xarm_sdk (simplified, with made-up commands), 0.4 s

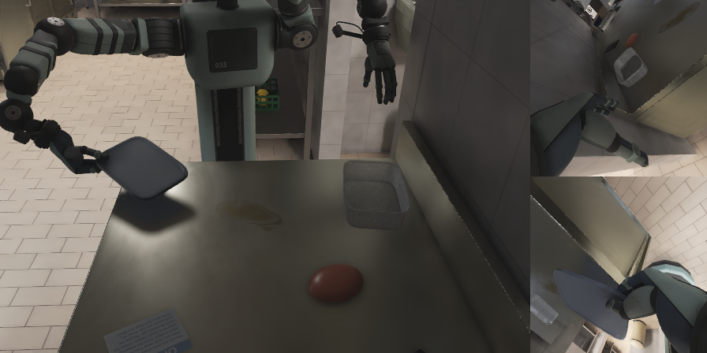R 545 -349 938, 25 97 0, -1 0 -100, 0, tips 14 33 104, 18 45 105, 4 44 104, -11 42 102. L 482 288 1013, 0 0 -100, -100 0 0, 81, tips 13 10 103, 18 -89 104, 3 -89 105, -11 -90 102. Camera 1465 -193 1471, -81 18 -55, 21 98 0
right.set_servo_cartesian([544.8, -349.0, 937.6, -90.2, 0.8, -14.5])
right.set_gripper_position(0)
right.move_thumb(13.6, 32.9, 103.8)
right.move_index(17.8, 44.8, 105.1)
right.move_middle(4.1, 43.6, 104.3)
right.move_ring(-10.7, 41.7, 101.9)
left.set_servo_cartesian([481.5, 288.2, 1012.5, 179.9, 0.1, -90.0])
left.set_gripper_position(850)
left.move_thumb(12.6, 10.3, 103.3)
left.move_index(17.7, -89.0, 104.3)
left.move_middle(3.4, -89.5, 105.3)
left.move_ring(-10.5, -90.1, 102.1)

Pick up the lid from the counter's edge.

right.set_servo_cartesian([555.1, -330.4, 937.1, -91.1, 0.3, -16.6])
right.move_thumb(14.1, 47.9, 97.7)
right.move_index(17.0, 36.2, 101.7)
right.move_middle(4.1, 40.2, 102.6)
right.move_ring(-10.4, 40.2, 101.2)
left.set_servo_cartesian([481.3, 288.1, 1012.6, 180.0, 0.0, -90.0])
